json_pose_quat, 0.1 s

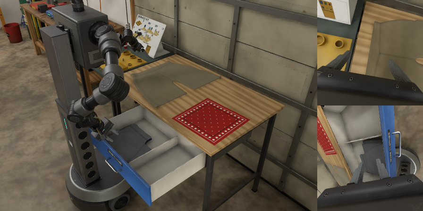R -71 -459 246, 57 0 -82, -82 -2 -57, 36. L 584 191 311, 57 -1 -82, -2 -100 0, 110. Base. Camera -569 -1531 1226, 49 66 -56, 79 -61 -3
{"right": {"position": [-0.071, -0.459, 0.246], "rotation": [0.210, -0.681, 0.669, -0.212], "gripper": 0.036}, "left": {"position": [0.584, 0.191, 0.311], "rotation": [0.003, 0.954, -0.009, 0.300], "gripper": 0.110}, "base": [0.000, 0.000, 0.000]}

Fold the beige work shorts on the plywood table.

{"left": {"position": [0.564, 0.189, 0.311], "rotation": [0.003, 0.954, -0.009, 0.299]}, "base": [0.015, 0.000, 0.000]}
